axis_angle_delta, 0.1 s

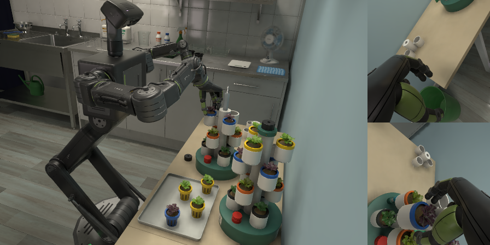R 442 36 276, 25 -9 -96, 36 93 0, 62, tips 15 8 124, 24 85 125, 6 85 125, -10 41 63, -21 39 57. L 205 538 212, 0 0 -100, -86 50 0, 62, tips 15 -9 125, 24 -85 125, 6 -85 125, -10 -40 66, -21 -39 59. Base. Camera 649 -1027 734, -26 86 -44, 95 32 6

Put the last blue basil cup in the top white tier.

right position: -0.7 -0.4 3.9; rotation: 0.04 0.25 0.97 2.1; gripper: 6.3; thumb: 0.0 -0.1 0.0; index: 0.0 0.0 0.0; middle: 0.0 0.0 0.0; ring: 0.0 0.0 0.2; little: 0.0 0.0 0.2
left position: 0.0 0.0 0.0; gripper: 6.2; thumb: 0.0 0.1 0.0; index: 0.0 -0.1 0.0; middle: 0.0 0.0 0.0; ring: 0.0 0.0 0.0; little: 0.0 0.0 0.0
base: 0.0 0.0 0.0
